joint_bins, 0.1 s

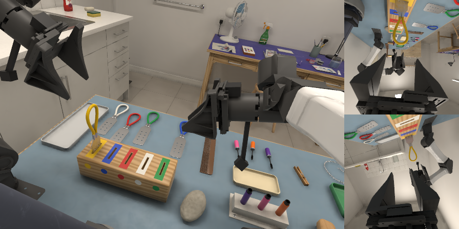R joints 14 -32 130 38 25 -39, 246 -106 209, 7 95 -31, -99 9 6, 45. L joints 18 -35 105 77 46 -57, 203 157 261, 16 -78 -61, 99 9 14, 75. Camera -131 -133 489, 80 15 -57, 27 -95 13

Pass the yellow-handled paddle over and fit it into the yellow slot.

128 128 128 128 128 128 153 125 128 127 131 124 124 255
